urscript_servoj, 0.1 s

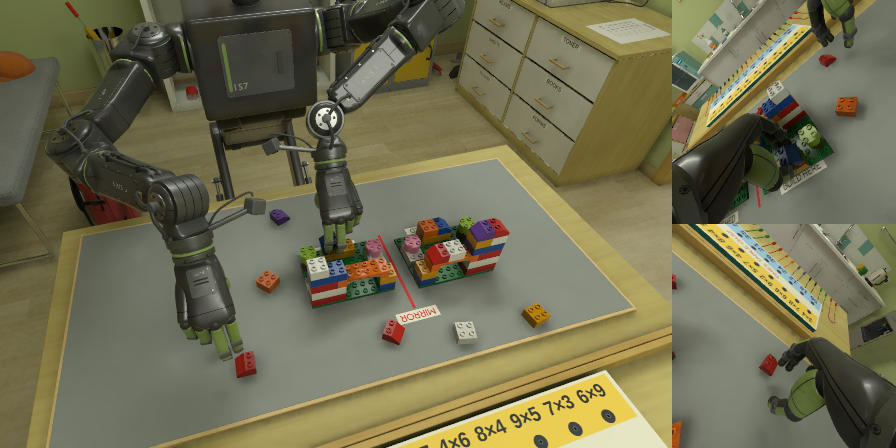R joints 80 29 -70 69 55 -72 37, 666 -174 72, -2 0 -100, 100 4 -2, 48, tips 15 15 124, 24 78 126, 7 78 125, -10 40 66, -22 39 59. L joints 119 18 -127 106 67 -53 95, 519 42 65, 2 -1 -100, -100 6 -2, 25, tips 15 -29 124, 24 -69 125, 6 -69 125, -10 -43 56, -22 -42 51. Torso joints 307. Base. Camera 1051 -123 673, -66 22 -71, 31 95 1
servoj([1.3956, 0.5005, -1.2209, 1.2123, 0.9658, -1.2506, 0.6456]) # right
rq_move(128) # right
set_thumb([0.015, 0.015, 0.124]) # right
set_index([0.024, 0.078, 0.126]) # right
set_middle([0.007, 0.078, 0.125]) # right
set_ring([-0.010, 0.040, 0.066]) # right
set_little([-0.022, 0.039, 0.059]) # right
servoj([2.0804, 0.3137, -2.2165, 1.8465, 1.1730, -0.9232, 1.6666]) # left
rq_move(188) # left
set_thumb([0.015, -0.029, 0.124]) # left
set_index([0.024, -0.069, 0.125]) # left
set_middle([0.006, -0.069, 0.125]) # left
set_ring([-0.010, -0.043, 0.056]) # left
set_little([-0.022, -0.042, 0.051]) # left
set_torso([0.307])
set_base([0.000, 0.000, 0.0000])

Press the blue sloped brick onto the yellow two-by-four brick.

servoj([1.3999, 0.3839, -1.2328, 1.0343, 0.9096, -1.2017, 0.6660]) # right
rq_move(127) # right
set_middle([0.007, 0.079, 0.125]) # right
set_ring([-0.010, 0.040, 0.065]) # right
set_little([-0.021, 0.040, 0.059]) # right
servoj([2.0800, 0.3126, -2.2162, 1.8485, 1.1719, -0.9251, 1.6693]) # left
rq_move(228) # left
set_thumb([0.019, -0.067, 0.106]) # left
set_index([0.021, -0.047, 0.118]) # left
set_middle([0.005, -0.049, 0.117]) # left
set_little([-0.021, -0.041, 0.052]) # left
set_base([0.000, 0.000, -0.0001])
